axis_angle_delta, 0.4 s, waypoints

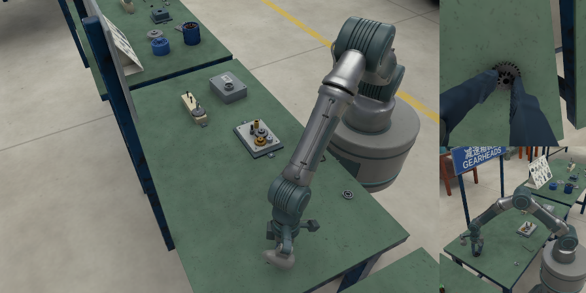R 660 109 842, 12 9 -99, 80 58 15, 26. Base. Camera 1029 326 1717, -46 -53 -72, -71 70 -6

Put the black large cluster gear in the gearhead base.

position: 0.0 0.0 2.5; rotation: 0.15 -0.51 -0.85 0.6; gripper: 1.7
base: 0.0 0.0 0.0
